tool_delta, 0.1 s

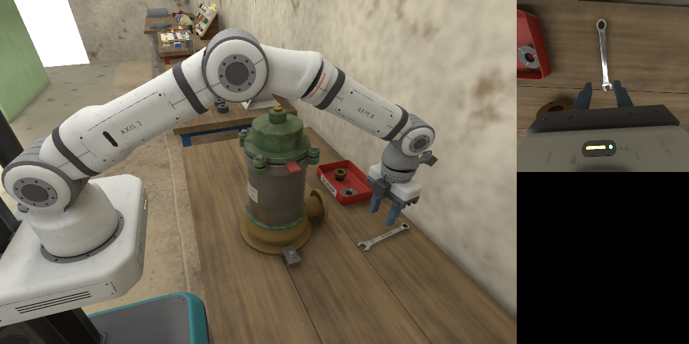R 301 490 502, 0 100 1, 43 1 -90, 41. Base. Camera 582, -1 58 82, 100 2 0

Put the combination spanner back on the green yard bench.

R482493447500500500503 B500500500
